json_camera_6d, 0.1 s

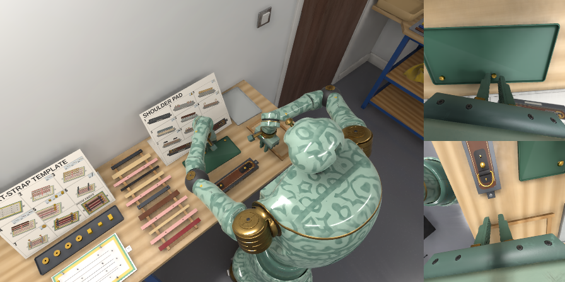R 246 31 1381, 2 55 83, -61 -65 45, 18. L -35 45 1453, 3 55 83, -94 29 -17, 18. Base. Camera 1277, -3 -55 -84
{"right": {"position": [0.246, 0.031, 1.381], "rotation": [-0.791, 0.520, -0.323, -0.612, -0.653, 0.446], "gripper": 0.018}, "left": {"position": [-0.035, 0.045, 1.453], "rotation": [0.336, 0.780, -0.528, -0.941, 0.294, -0.165], "gripper": 0.018}, "base": [0.000, 0.000, 0.000]}

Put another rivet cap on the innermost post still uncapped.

{"right": {"position": [0.246, 0.031, 1.381], "rotation": [-0.791, 0.520, -0.323, -0.612, -0.653, 0.446], "gripper": 0.018}, "left": {"position": [-0.035, 0.050, 1.460], "rotation": [0.338, 0.780, -0.526, -0.941, 0.296, -0.166], "gripper": 0.018}, "base": [0.000, 0.000, 0.000]}
